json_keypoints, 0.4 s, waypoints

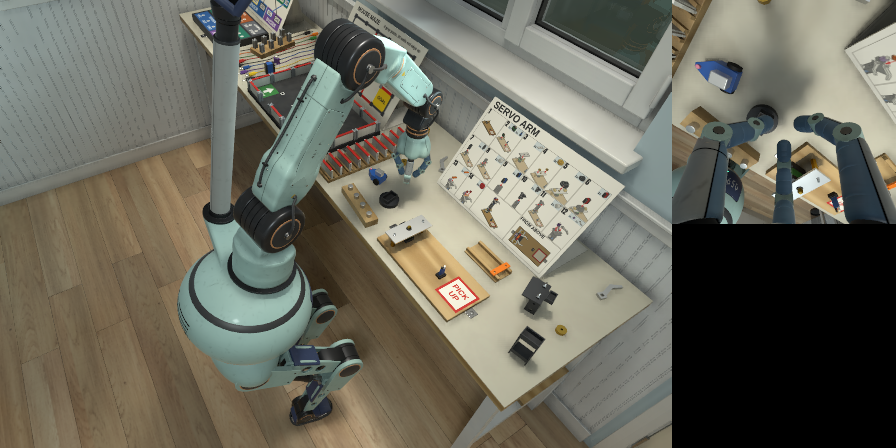R 415 137 841, -1 0 -100, 37 -93 0, 27, tips 0 -22 145, 19 11 144, -18 10 144. Base. Camera -189 -667 1734, 28 60 -75, 91 -41 2
{"arm": {"points": [416.2, 137.6, 961.0, 406.3, 159.1, 841.0, 423.4, 115.4, 841.0], "thumb": [0.0, -22.3, 145.0], "index": [18.6, 10.5, 144.1], "middle": [-18.0, 10.4, 144.3]}, "base": [0.0, 0.0, 0.000]}

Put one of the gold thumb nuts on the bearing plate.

{"arm": {"points": [454.5, 202.6, 958.4, 430.5, 219.9, 838.6, 478.0, 187.4, 838.2], "thumb": [0.0, -27.0, 146.1], "index": [23.2, 13.8, 146.5], "middle": [-23.1, 13.7, 146.6]}, "base": [0.0, 0.1, 0.000]}
